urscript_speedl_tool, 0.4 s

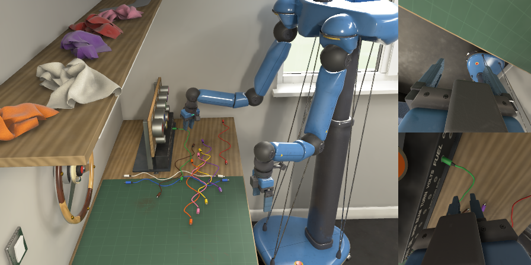R -95 1018 1936, -16 96 23, 81 0 59, 27. L 213 976 1224, 0 100 0, -26 0 96, 94. Base. Camera 1958, -2 48 88, 100 3 0

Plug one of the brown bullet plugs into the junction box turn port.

speedl(in_tool([-0.105, -0.028, -0.003, -0.36, 0.00, 1.25]), a=5) # right
rq_move(183) # right
speedl(in_tool([0.000, 0.000, 0.000, 0.00, 0.00, 0.00]), a=5) # left
rq_move(0) # left
set_base([0.000, 0.000, 0.000])
